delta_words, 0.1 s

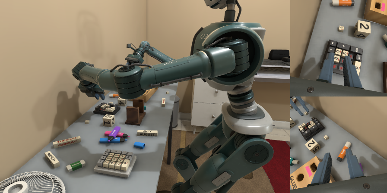R -120 276 1177, -55 64 -53, -69 0 72, 29. L -220 339 904, 16 76 63, 97 0 -24, 19. Base. Camera 426, 0 35 94, 100 0 0

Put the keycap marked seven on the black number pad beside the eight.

R right 0 L left 13 up 9 near 48 tipaway 2 ccw 4 open 10 B500500500
